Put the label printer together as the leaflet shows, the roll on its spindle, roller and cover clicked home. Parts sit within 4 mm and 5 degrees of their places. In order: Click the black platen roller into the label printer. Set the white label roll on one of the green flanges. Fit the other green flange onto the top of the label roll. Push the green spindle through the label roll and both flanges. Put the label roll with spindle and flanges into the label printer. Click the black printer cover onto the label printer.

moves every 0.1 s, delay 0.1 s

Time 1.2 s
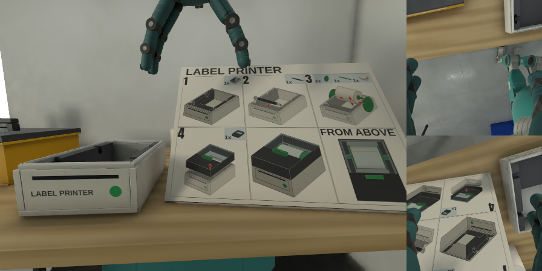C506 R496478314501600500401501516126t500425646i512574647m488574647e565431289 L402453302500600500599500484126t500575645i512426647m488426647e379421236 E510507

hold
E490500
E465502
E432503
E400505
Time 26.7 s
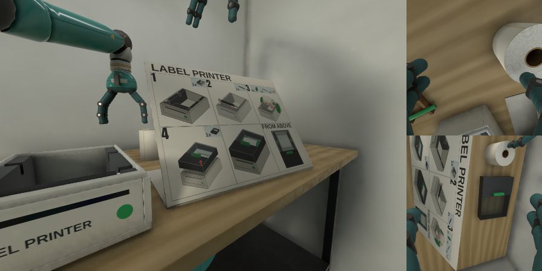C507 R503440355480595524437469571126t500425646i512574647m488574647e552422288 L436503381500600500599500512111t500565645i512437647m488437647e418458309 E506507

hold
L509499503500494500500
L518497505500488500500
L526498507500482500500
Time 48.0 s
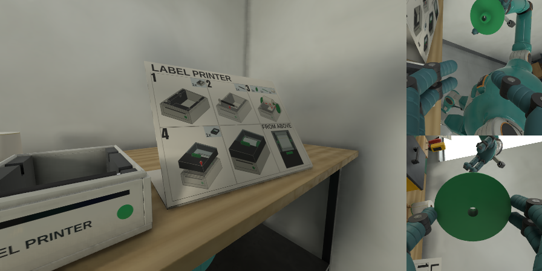C507 R490441298400495505506401513086t500446645i512550647m488550647e618438267 L436436287587549506539440430041t500529646i512472647m488472647e369439217 E506507

R532501515e510497482 L504496496497494525500e502490527
R528501515 L503497496497494523500
R528501516 L502498496497495522500
R529501516 L504500496496495522500
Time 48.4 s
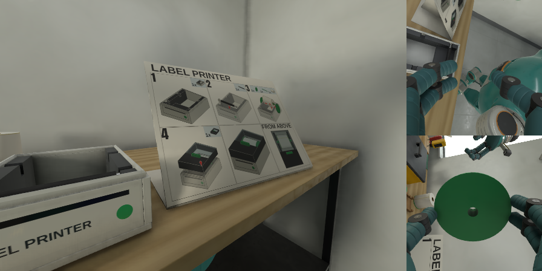C507 R506442306400495505506401513086t500446645i512550647m488550647e623437257 L437435285558581510568460438041t500529646i512472647m488472647e372431229 E506507

R529500515 L505500496496496520500
R525500513 L505501496496497517500e525470494
R518500510 L504502498497497513500e518480499
R508500506
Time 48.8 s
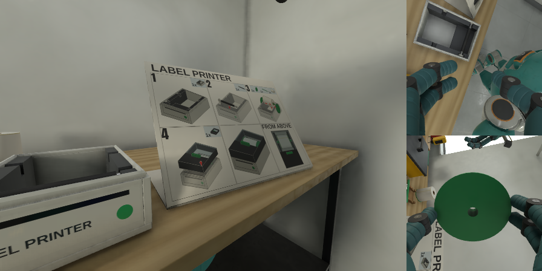C507 R516442312400494505506401513086t500446645i512550647m488550647e625438254 L437435284534594508579476444041t500529646i512472647m488472647e380420228 E506507

R502500502 L500500500500500502500
hold
hold
B500500501
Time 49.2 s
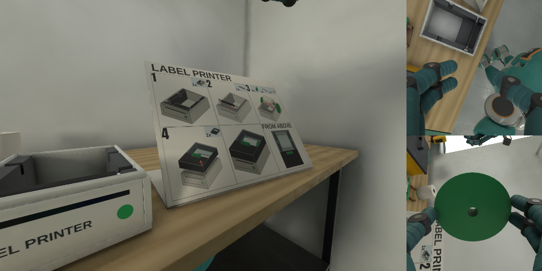C507 R519442314400495505506401513086t500446645i512550647m488550647e626438254 L437436284528596507582480446041t500529646i512472647m488472647e382418228 E506507

B500502506
B499505514
B499508523
B498511532
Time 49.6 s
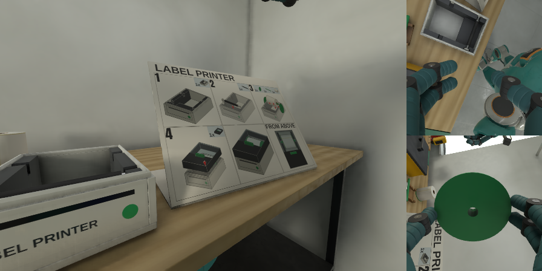C507 R519442314400494505506401513086t500446645i512550647m488550647e625438254 L438435284528596507581480446041t500529646i512472647m488472647e382418228 E506507

B498513540
B498516547
B497518554
B496520561
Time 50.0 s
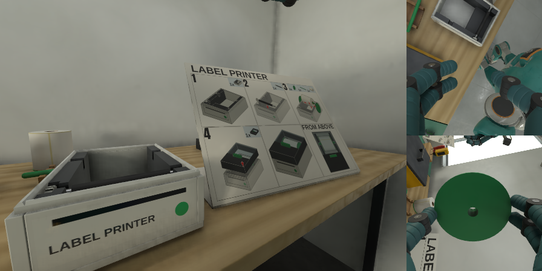C507 R519442313400494505506401513086t500446645i512550647m488550647e626438254 L438435283528596507581480446041t500529646i512472647m488472647e382418228 E506507

B496522567
L500500499 B496524571
B496525575
B495526578
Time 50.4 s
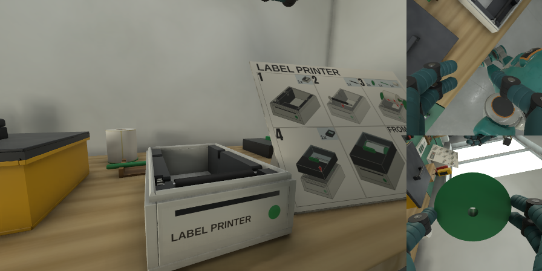C507 R519442314400494505506401513086t500446645i512550647m488550647e626438254 L438435283528596507581480446041t500529646i512472647m488472647e382418228 E506507

B495527580
B495527581
B495527582
B495526581
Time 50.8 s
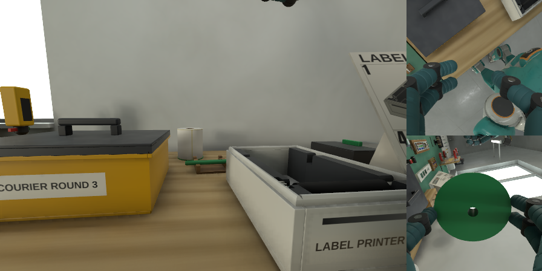C507 R519442314400495505506401513086t500446645i512550647m488550647e626438254 L438436283529596507581480446041t500529646i512472647m488472647e382418228 E506507

B495526579
B495525576
B495524572
B496522567
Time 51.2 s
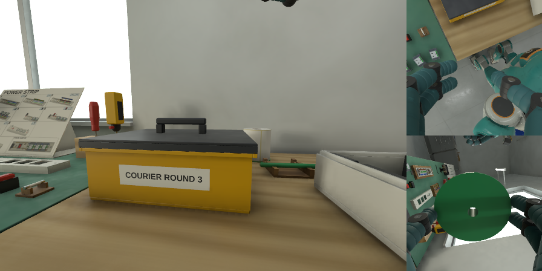C507 R519442314400495505506401513086t500446645i512550647m488550647e626438254 L438436283529596507581480446041t500529646i512472647m488472647e382418228 E506507

B497521561
B497519555
B497516549
B498513541
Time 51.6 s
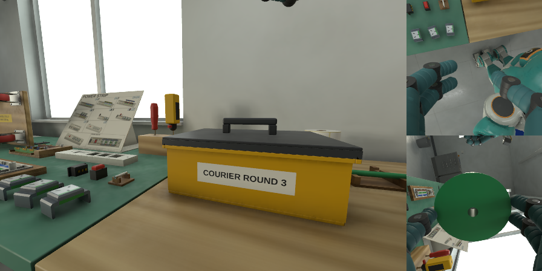C507 R519442314400495505506401513086t500446645i512550647m488550647e626438254 L438436283529596507581480446041t500529646i512472647m488472647e382418228 E506507

B499511533
B499508525
B499505516
B499502507
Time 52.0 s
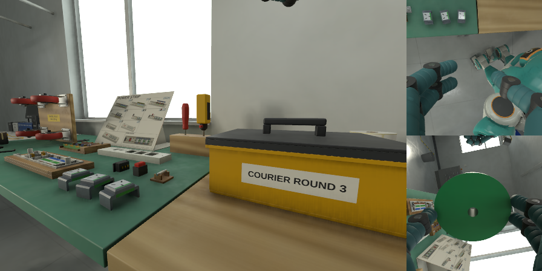C507 R519442314400495505506401513086t500446645i512550647m488550647e626438254 L438436284529596507581480446041t500529646i512472647m488472647e382418228 E506507

hold
hold
hold
hold
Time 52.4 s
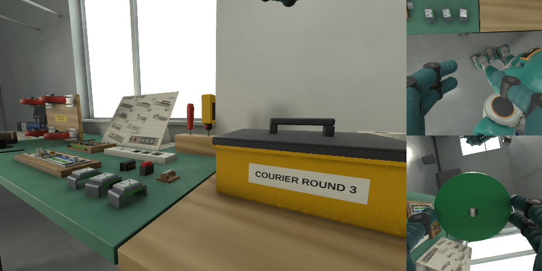C507 R519442314400494505506401513086t500446645i512550647m488550647e626438254 L438435283528596507581480446041t500529646i512472647m488472647e382418228 E506507

hold
hold
R508503504500498496500
R518507508500496491500
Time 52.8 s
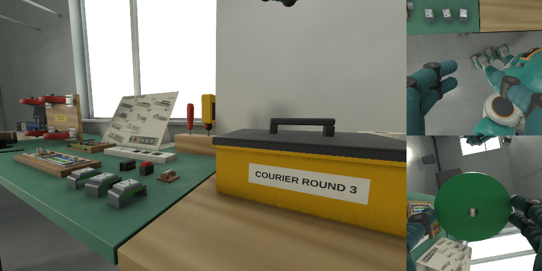C507 R519442314400495505505401513086t500446645i512550647m488550647e626438254 L438436283528596507581480446041t500529646i512472647m488472647e382418228 E506507

R530512513499495487500
R540516517499494484500
R545518520500493482500
R545518520501492480500e488491515
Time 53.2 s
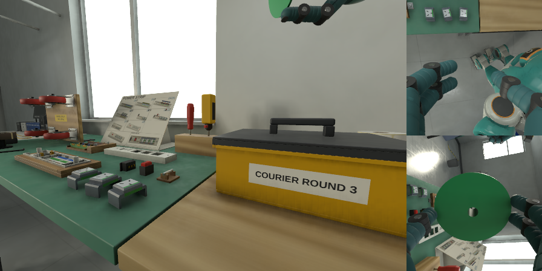C507 R533448320401516497484402513086t500446645i512550647m488550647e625437254 L438436283528596507581480446041t500529646i512472647m488472647e382418228 E506507

R545518520501491479500e483489520
R544517520502491478500
R544518520503490477500
R543519520504490477500
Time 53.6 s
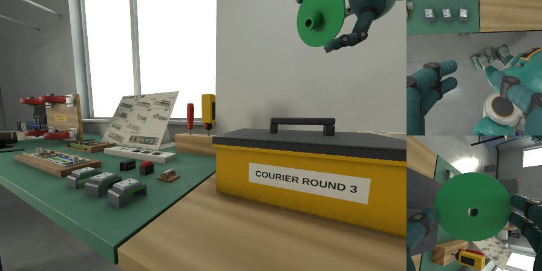C507 R553456329412546485453412506086t500446645i512550647m488550647e618433262 L438435283528596507581480446041t500529646i512472647m488472647e382418228 E506507

R542519519505490477500
R542519519506490477500
R542520519507489477500
R542521519508489477500
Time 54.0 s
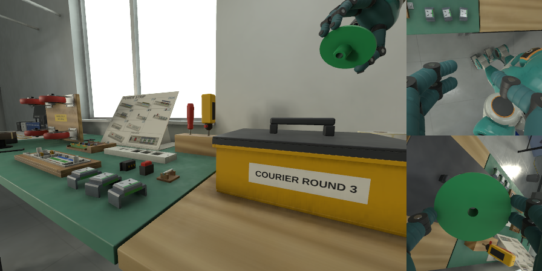C507 R573465337436574479426433491086t500446645i512550647m488550647e608432274 L438435283528596507581480446041t500529646i512472647m488472647e382418228 E506507

R541522519509490478500
R541523518509490480500
R541524518509490481500
R541525518509491482500
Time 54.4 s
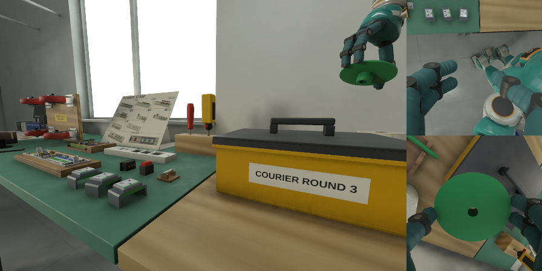C507 R592475345465592483412462473086t500446645i512550647m488550647e600435282 L438435283528596507581480446041t500529646i512472647m488472647e382418228 E506507

R540527518509492483500
R539529517509493485500
R536533516508493487500
R532535514507494489500
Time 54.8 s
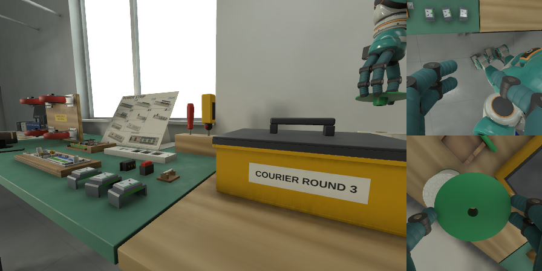C507 R610488353490599493410488459086t500446645i512550647m488550647e599439285 L438435283528596507581480446041t500529646i512472647m488472647e382418228 E506507

R520532509505496492500
R509525504503498495500
R502513501502499498500e509503495
R500504500
